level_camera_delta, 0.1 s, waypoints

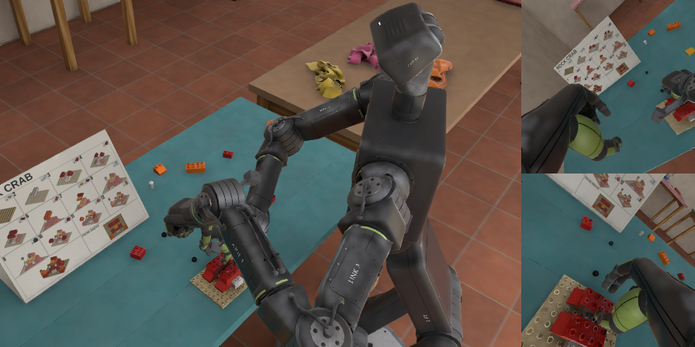R -79 1092 922, -2 100 -1, -74 -1 67, 34, tips 14 22 124, 23 71 125, 6 71 125, -10 40 61, -21 40 55. L -112 829 746, 0 100 0, 75 0 -66, 22, tips 15 -21 124, 15 -73 125, 6 -44 74, -10 -40 66, -22 -40 59. Base. Camera 1164, 2 65 76, 100 -4 0

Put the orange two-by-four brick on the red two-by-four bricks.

R500500500500500500503t501497500i500504501m500504500r500500502l500500502 L499500500500500500501t500499500i500500500m500500501r500500500l500500500 B500500501
